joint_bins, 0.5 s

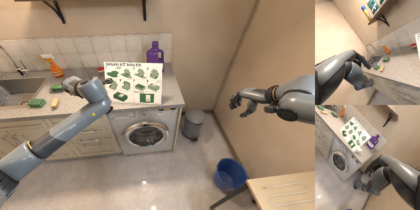R joints 105 109 -125 129 75 -26 23, 520 -336 1245, 6 2 -100, 92 39 6, 31, tips 17 23 123, 26 70 125, 6 71 125, -15 71 121. L joints 28 47 -35 104 -12 -101 91, 618 364 1257, 30 39 -87, -45 -75 -49, 17, tips 17 -23 123, 26 -69 125, 6 -44 75, -13 -41 66. Torso joints 920. Base. Head 0 46. Camera 130 -1 1676, 70 0 -72, 0 -100 0

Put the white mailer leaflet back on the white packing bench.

128 128 128 127 129 128 127 83 128 128 128 128 128 128 128 128 128 128 128 128 128 128 128 127 128 128 128 45 128 128 128 128 128 128 128 128 128 128 128 128 128 228 130 136 128 128
